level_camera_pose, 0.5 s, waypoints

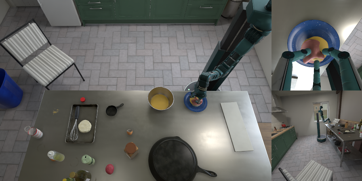R 476 1351 651, 0 100 7, 12 -7 99, 37, tips 0 -28 152, 23 13 152, -23 13 152. Base. Camera 2306, -2 88 48, 100 2 0
R619838413500600507512493599037t500500500i500500500m500500500 B500500500

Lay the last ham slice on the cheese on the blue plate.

R618837412500600500523500597032t500502500i499500501m501500501
